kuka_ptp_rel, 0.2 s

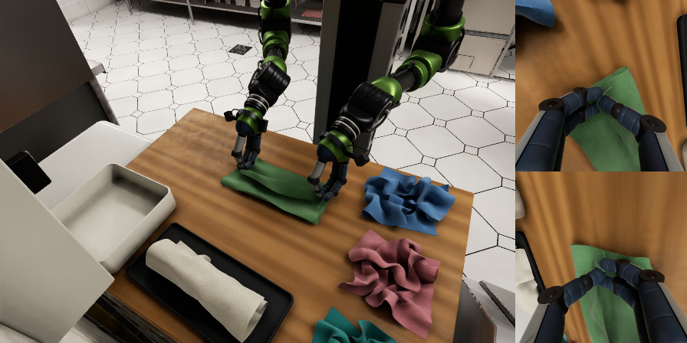R joints -25 -16 114 -43 -38 -132, 503 -105 27, 50 0 -87, -87 4 -50, 0, tips 0 -3 141, 12 7 144, -12 2 143. L joints -15 -18 116 10 -31 154, 503 118 27, 50 0 -87, 75 -50 44, 0, tips 0 5 142, 12 -6 144, -12 -7 144. Torso joints 686. Base. Camera 960 251 600, -57 -39 -72, -50 87 -7

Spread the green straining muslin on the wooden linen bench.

R: SET_thumb({thumb_x 0.0, thumb_y -21.0, thumb_z 11.0})
R: SET_index({index_x 0.0, index_y 18.0, index_z 8.0})
R: SET_middle({middle_x 0.0, middle_y 17.0, middle_z 8.0})
L: SET_thumb({thumb_x 0.0, thumb_y 7.1, thumb_z 4.1})
L: SET_index({index_x 0.0, index_y -5.1, index_z 3.0})
L: SET_middle({middle_x 0.0, middle_y -5.1, middle_z 3.1})
